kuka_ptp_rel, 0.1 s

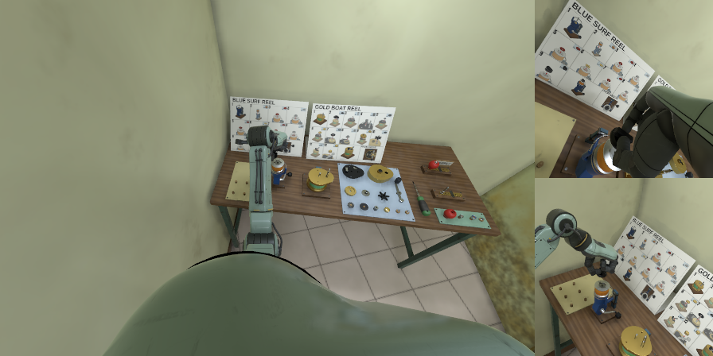R joints 17 26 99 -19 -87 15, 678 -247 224, 0 -13 -99, 77 -63 8, 0, tips 22 41 128, 25 68 130, 8 54 76, -13 51 68. Torso joints 713. Camera 100 -23 884, 57 -19 -80, -31 -95 0

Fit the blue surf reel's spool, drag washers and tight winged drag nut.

PTP_REL {A1 0.70, A2 -0.62, A3 0.34, A4 0.43, A5 0.45, A6 -0.46}
GRIP(0.0)
